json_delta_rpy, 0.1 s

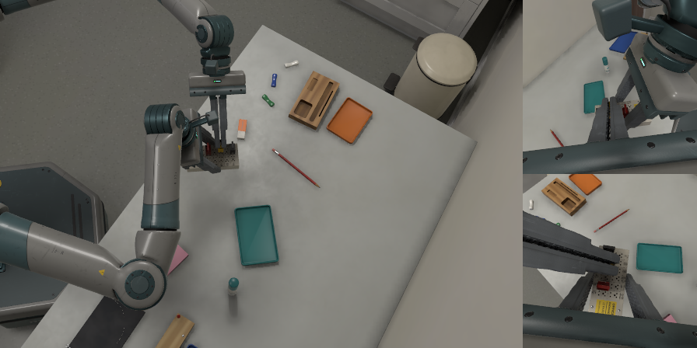R 650 -118 172, 43 4 -90, -7 -99 -8, 60. L 666 -114 241, -4 -73 -68, -100 8 -3, 3. Camera 531 -733 1527, 15 37 -92, 98 -18 9

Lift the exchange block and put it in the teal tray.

{"right": {"grip": 0.39}, "left": {"position": {"x": 0.1, "y": 0.0, "z": -0.7}, "grip": 0.00}}
